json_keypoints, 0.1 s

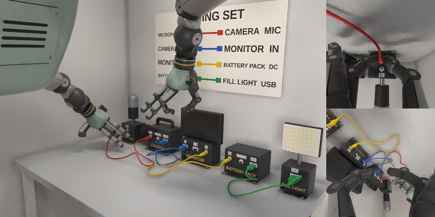R 627 -61 202, 17 20 -97, -77 64 0, 23, tips 0 -21 129, 23 103 129, 0 20 131, -23 103 129. L 783 297 46, 62 -27 -74, 42 91 2, 5, tips 0 13 145, 23 -85 143, 0 -10 146, -23 -80 145. Base. Camera -186 -431 395, 87 45 -20, 46 -89 0
{"right": {"points": [606.9, -84.6, 318.3, 643.8, -74.7, 202.5, 610.9, -47.3, 202.3], "thumb": [0.0, -21.0, 128.5], "index": [23.0, 102.5, 128.9], "middle": [0.0, 19.6, 130.7], "ring": [-23.0, 102.5, 129.2]}, "left": {"points": [708.6, 329.7, 133.9, 788.3, 308.6, 45.8, 777.8, 285.6, 45.5], "thumb": [0.0, 12.9, 144.7], "index": [23.0, -84.6, 142.7], "middle": [0.0, -10.0, 146.2], "ring": [-23.0, -79.7, 144.7]}, "base": [0.0, 0.0, 0.000]}

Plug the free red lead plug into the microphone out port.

{"right": {"points": [607.1, -84.9, 318.4, 643.8, -74.8, 202.6, 611.0, -47.4, 202.5], "thumb": [0.0, -20.9, 128.6], "index": [23.0, 102.0, 129.3], "middle": [0.0, 20.3, 130.1], "ring": [-23.0, 102.7, 129.5]}, "left": {"points": [711.2, 328.2, 135.7, 789.9, 304.9, 47.6, 781.7, 286.7, 47.3], "thumb": [0.0, -0.3, 138.9], "index": [23.0, -89.9, 139.1], "middle": [0.0, 9.0, 137.0], "ring": [-23.0, -80.2, 144.3]}, "base": [0.0, -0.1, 0.001]}
